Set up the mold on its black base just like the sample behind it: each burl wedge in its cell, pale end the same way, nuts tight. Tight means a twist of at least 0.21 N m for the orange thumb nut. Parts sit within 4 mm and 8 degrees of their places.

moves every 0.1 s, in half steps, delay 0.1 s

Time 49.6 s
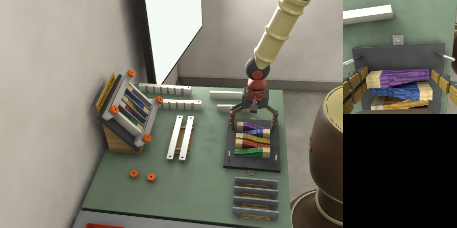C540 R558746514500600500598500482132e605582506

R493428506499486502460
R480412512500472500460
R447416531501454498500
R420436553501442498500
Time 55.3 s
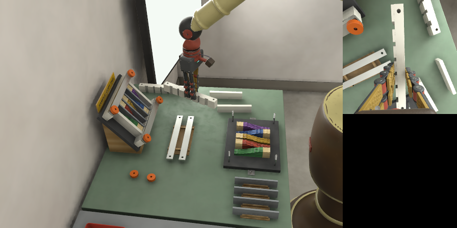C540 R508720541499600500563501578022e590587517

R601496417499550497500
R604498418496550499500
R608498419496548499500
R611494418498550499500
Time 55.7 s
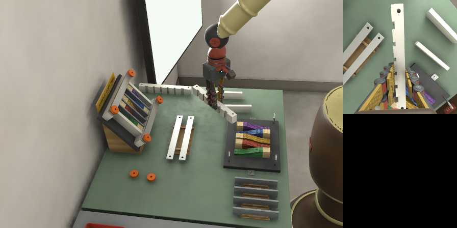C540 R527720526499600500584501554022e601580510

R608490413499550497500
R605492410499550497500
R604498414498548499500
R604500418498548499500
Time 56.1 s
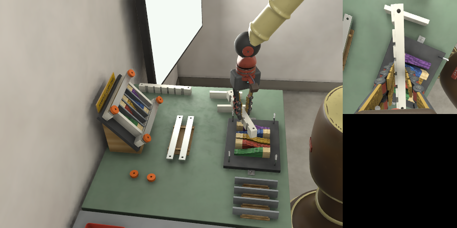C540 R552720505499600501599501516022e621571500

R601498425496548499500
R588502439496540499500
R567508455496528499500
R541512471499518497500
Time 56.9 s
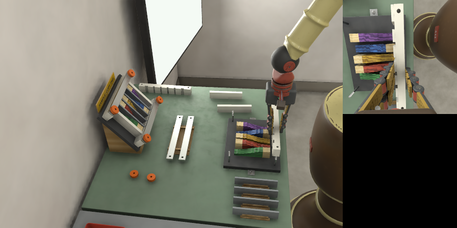C540 R573723490500600500599500483022e634569496

hold
hold
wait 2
R503496503
hold
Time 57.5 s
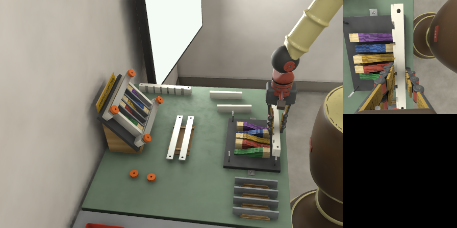C540 R573723490500600500599500483022e634569496

hold
hold
R502498501
R503500503
R503502503
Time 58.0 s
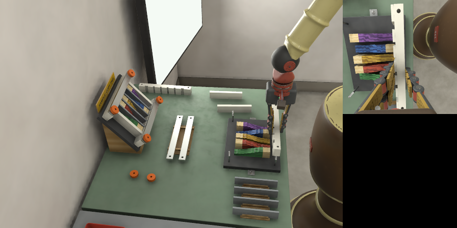C540 R573723490500600500599500483022e634569496

R501504503
R502506501
R502506501
R504506501
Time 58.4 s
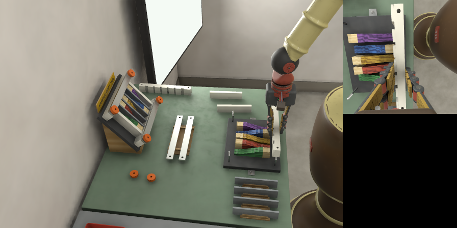C540 R573725490500600500599500483022e632569496

R504506501499502502500
hold
R504498501500500500500
hold
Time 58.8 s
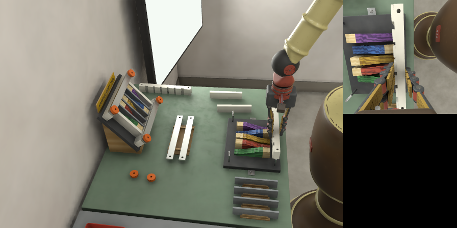C540 R573726490499600499598501483022e631570496

hold
R502508501
R502520501
R504530501
R504532501
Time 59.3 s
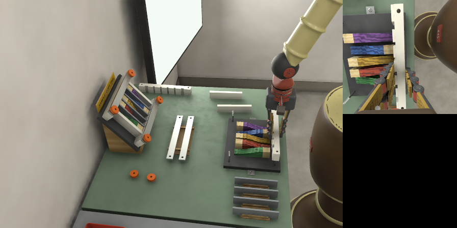C540 R573731490499600500598501483022e627572495

R502532501
R501530503
R501520503
R504510501
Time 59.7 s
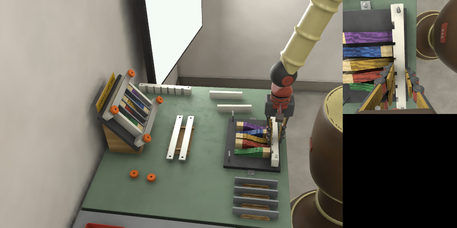C540 R573737490500600499598500483022e621575495

hold
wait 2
R504498501500500500515
R504498501500500500505
hold
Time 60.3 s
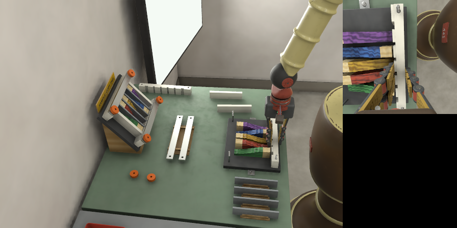C540 R573738490499600499598501483022e620575495

hold
R501496503
hold
hold
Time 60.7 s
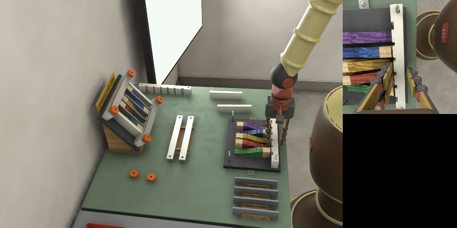C540 R573738490499600499598501483028e620575495

hold
hold
hold
R502484501
R499468502500504500518
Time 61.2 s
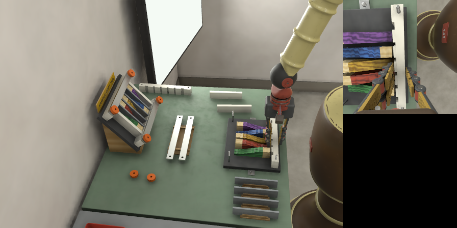C540 R573737490499600499598501483027e621575495

R489448513500512500500
R474438533500520500500
R449446560500530500500
R430466582500538500500
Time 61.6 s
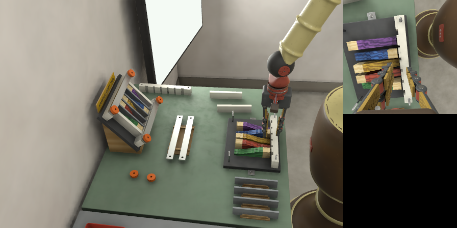C540 R567726496499600499595501469037e627571498

R417484594501542498500
R412492595500542500500
R415494592502542501500
R416492590504542501500
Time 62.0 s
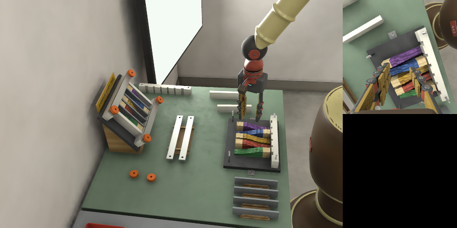C540 R549724515500600498582499442045e615574505

R414492589504542501500
R412496590502542501500
R412498595502542501500
R413498597502542501500
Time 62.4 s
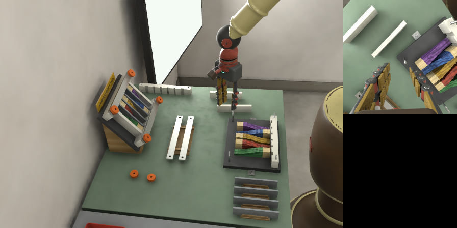C540 R530724533500600499561499420045e602580514

R414498596503542503500
R415502592503544503500
R416502590502544501500
R414502591502542501500
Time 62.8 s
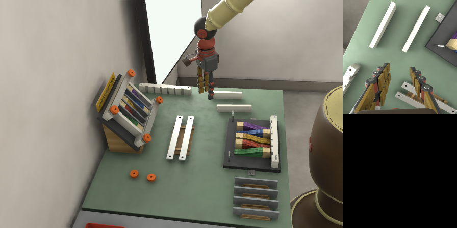C540 R512724553500600499533499406045e589590524

R413498593501542503500
R416496590501542503500
R414496589503542503500
R416500585504542501500
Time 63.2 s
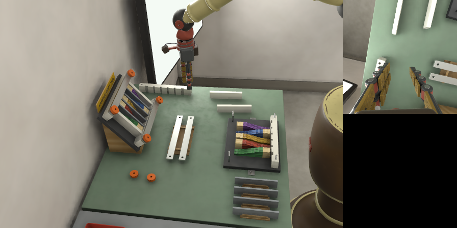C540 R493724572500600499503499400045e577603534

R423512578502538501500
R437522568501532503500
R462526543501522503500
R484522520503512503500
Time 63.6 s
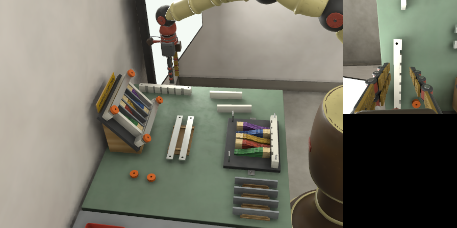C540 R480728586501600499480499402045e567619542

R497512503
hold
hold
hold
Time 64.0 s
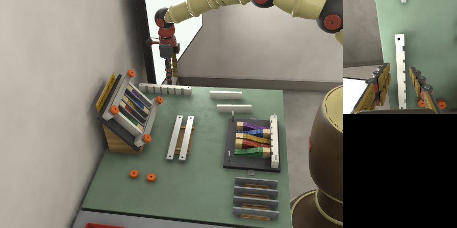C540 R479730587499600501478500402045e567620543

hold
hold
R502494494
hold
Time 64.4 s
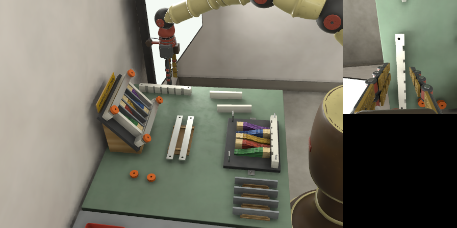C540 R479730586499600501478501402045e567620542

hold
hold
R499514497
R497530497
R500544496
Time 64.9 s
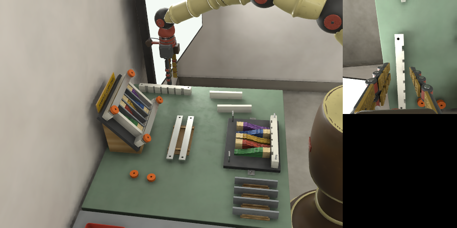C540 R479732586499600501478501402045e566622543

R500542496500502500500
R501536496
R501522498
R503508499
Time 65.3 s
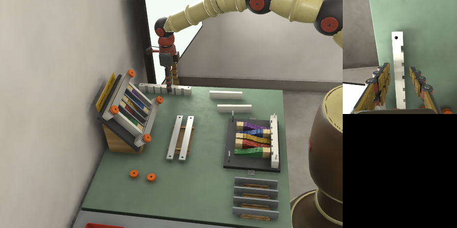C540 R478741586500600500477500403045e564627543

hold
R503496499
R503496499500500500467
hold
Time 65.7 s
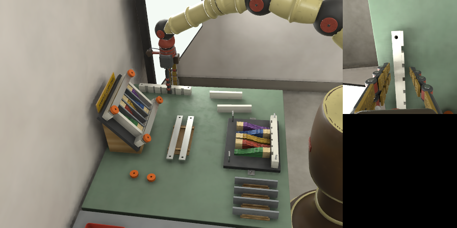C540 R478742586499600501477500403045e564627543

hold
hold
hold
hold
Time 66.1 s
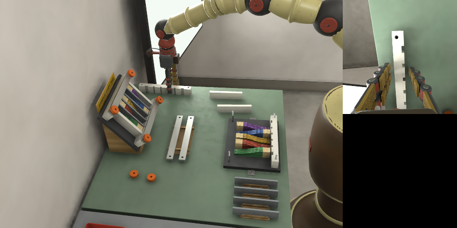C540 R478742586500600500477500403035e564627543

hold
hold
hold
hold
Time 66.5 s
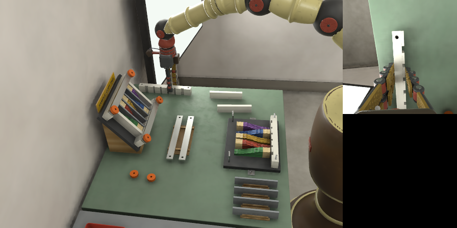C540 R478742586500600500477500403023e564627543

hold
hold
hold
hold
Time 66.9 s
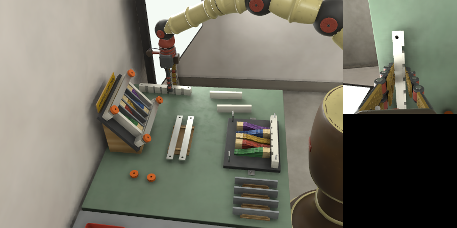C540 R478742586500600500477500403022e564627543

R501476498
R505452498
R515416499
R537398499
R571404499500498500500
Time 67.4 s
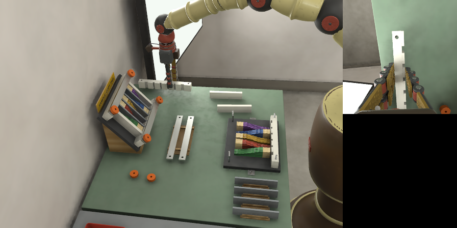C540 R480731586499600501477501403022e569617542

R605432495500492500500
R621464476500472500500
R619484452499450497500
R600496423499438497500
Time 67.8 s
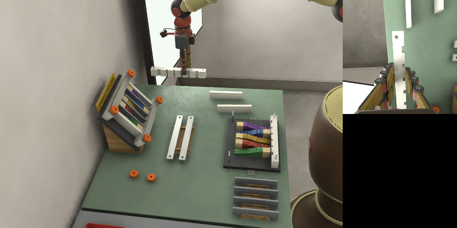C540 R498719585498600501486500401022e581601539

R579496400499434497500
R562496384501434498500
R554494377501434498500
R551496374499432497500
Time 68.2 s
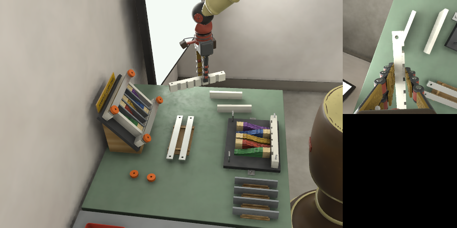C540 R518719563498600501538501407022e596585525

R549498373498432499500
R542498373498432499500
R539498369498434499500
R539500369498434499500
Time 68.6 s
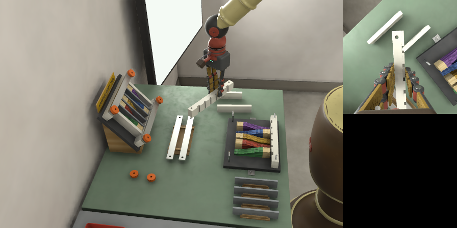C540 R527719536499600501577502436022e604579512

R544502375498436499500
R536504400498448499500
R527506429496462499500
R516510459496476499500
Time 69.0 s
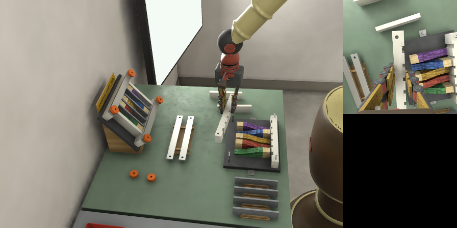C540 R535720515499600501595502469022e608576504

R509510478498486499500
R504506491
R501500496497498501500
R502496501
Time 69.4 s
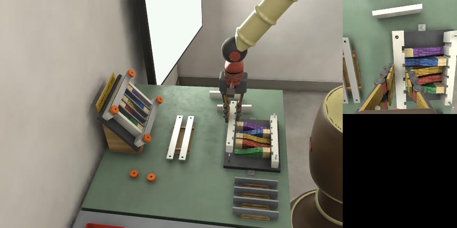C540 R537723508500600500598500481022e608577502

hold
R502496501500500500500
R504498500
R504498500500498500500
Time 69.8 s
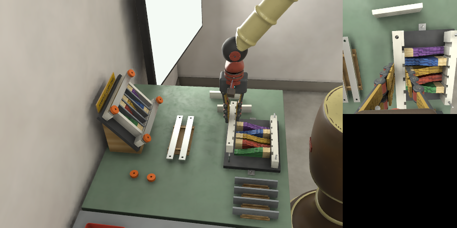C540 R537723508499600499598501482022e608577502

R506500500
R506504502
R504506501
R501504503
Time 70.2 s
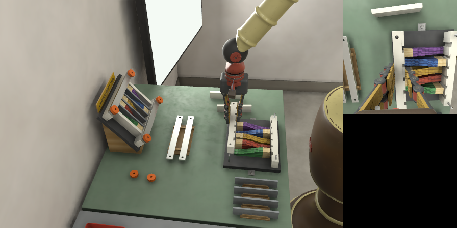C540 R538724508499600500598501483022e608577502

R502504501
R504504500
hold
hold
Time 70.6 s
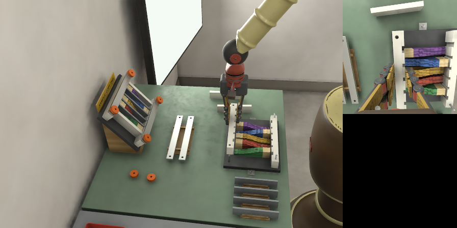C540 R538726508499600499598501482022e607577502

hold
R504510500
R503522499
R504532500
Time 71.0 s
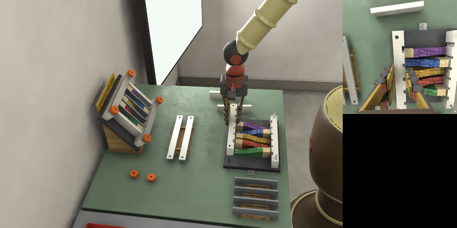C540 R538727508499600500598501482022e606579502

R504532500
R504532500
R504530500
R504522500
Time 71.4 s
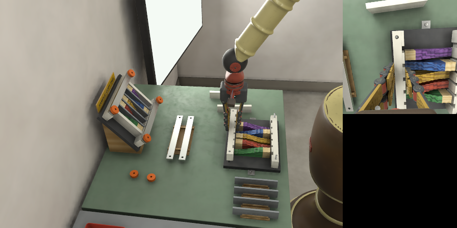C540 R537735508499600500598501482022e601582503

R504514500
R504504500
hold
hold
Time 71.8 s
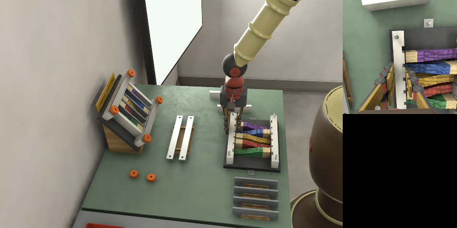C540 R537738508499600500598501482022e599583503

R504498500500500500514
R504498500500500500505
hold
hold
hold
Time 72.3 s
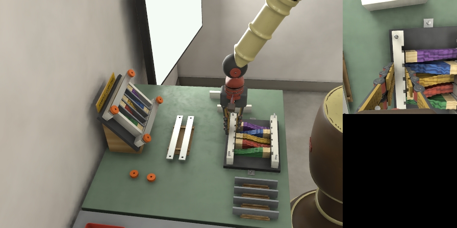C540 R538738508499600500598501482030e599583503

hold
hold
hold
hold
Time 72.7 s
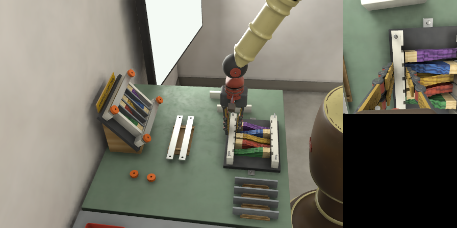C540 R538738508499600500598501482027e599583503

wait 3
R502498505
hold
hold
R502496501
hold
R502494501500500500497
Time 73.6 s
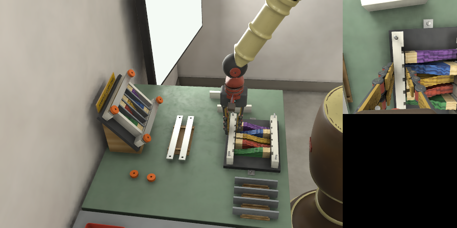C540 R538738509499600500598501482027e599583503

R503482503
R504466500500496500507
R509450478500476500500
R514444447500452500500
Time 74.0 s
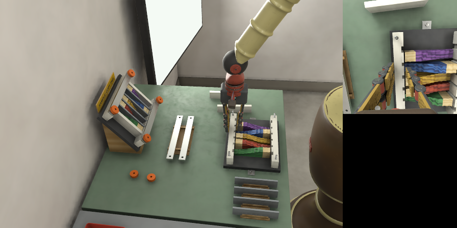C540 R538732507499600500599501489024e604580502

R520458414500430500500
R525478390498418499500
R524490381499412497500
R521494379499408497500
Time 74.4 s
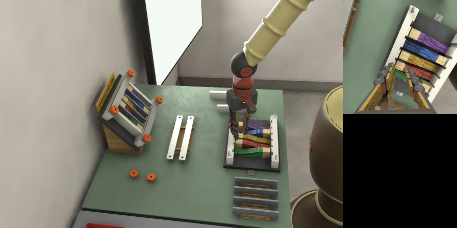C540 R543726486499600500590501543024e610576493

R521496379498408499500
R523496380498410499500
R525498385498414499500
R525504396496422499500
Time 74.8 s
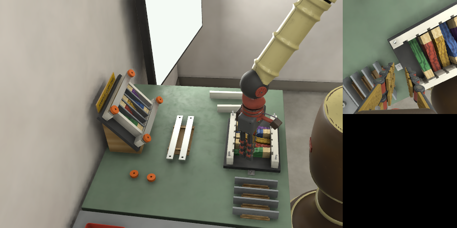C540 R547726461500600501545499589024e612577483

R518510425496442499500
R510512457496466499500
R506508485498486499500
R503502497497496501500
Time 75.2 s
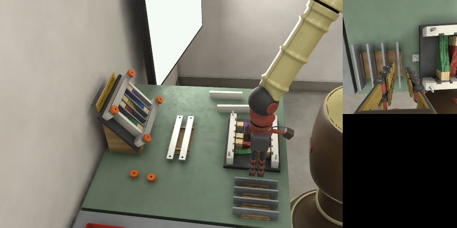C540 R549729450501600501518499598024e610578478

hold
hold
R497510501
R496526500500500500491
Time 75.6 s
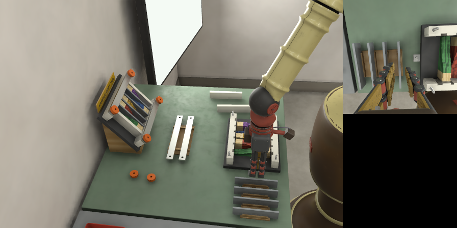C540 R549730450500600500517500598024e610579477

R496536499
R499536497
R500526500
R502518501
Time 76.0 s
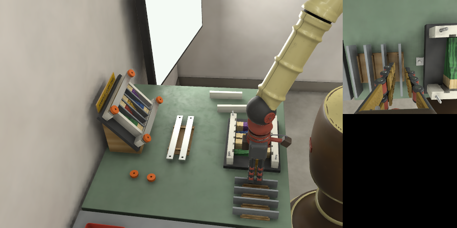C540 R548737449501600500517500598015e605583475

hold
R504500501
hold
hold
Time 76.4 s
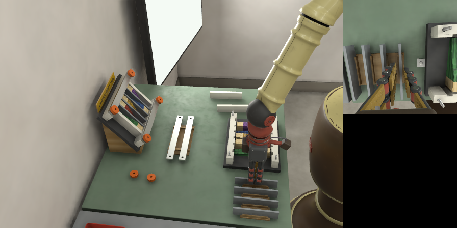C540 R548739450500600500517500598015e604584475

hold
R501498503500500500492
hold
hold
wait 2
